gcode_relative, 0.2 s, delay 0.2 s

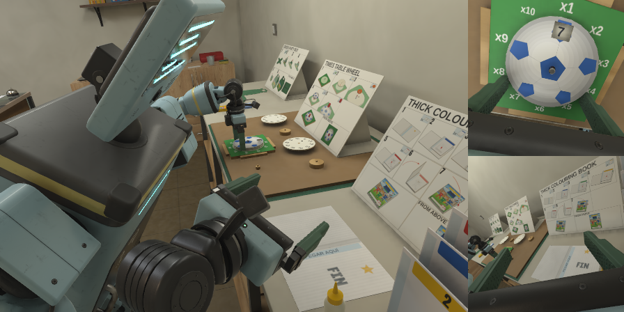R 433 -140 261, 52 84 -14, 78 -54 -33, 110. L 251 619 41, 2 -1 -100, 34 -94 2, 108. Base. Camera 442 -524 520, -17 89 -42, 99 15 -9

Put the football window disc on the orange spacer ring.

T2 G91 G1 X-0.1 Y0.0 Z-0.4 A0.0 B0.0 C0.0 S110.0
